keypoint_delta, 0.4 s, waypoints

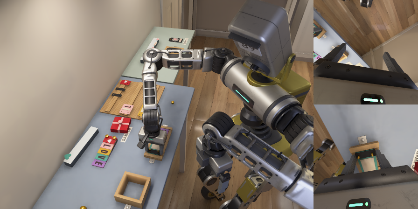R -58 919 682, 0 100 1, -96 0 29, 58. L 128 684 416, 0 100 0, 40 0 -92, 110. Base. Camera 952, -3 68 73, 100 5 0

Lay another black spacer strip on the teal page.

R500501500511500496488500503 L500500500 B500500500
